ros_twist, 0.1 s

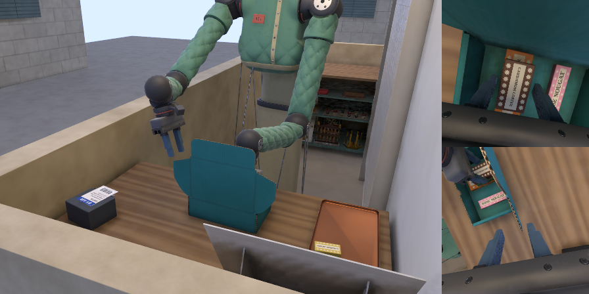R 929 38 234, 1 31 -95, 100 -5 0, 40. L 849 244 62, 26 3 -97, 10 -100 0, 61. Base. Camera 1795 709 709, -80 -46 -39, -51 86 2

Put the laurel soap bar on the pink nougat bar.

right_twist: {linear: {x: 0.000, y: 0.000, z: 0.000}, angular: {x: 0.00, y: 0.00, z: 0.00}}
right_gripper: {position: 0.040}
left_twist: {linear: {x: -0.053, y: 0.005, z: 0.170}, angular: {x: 0.00, y: 0.00, z: 0.00}}
left_gripper: {position: 0.061}
cmd_vel: {linear: {x: 0.000, y: 0.000}, angular: {z: 0.00}}
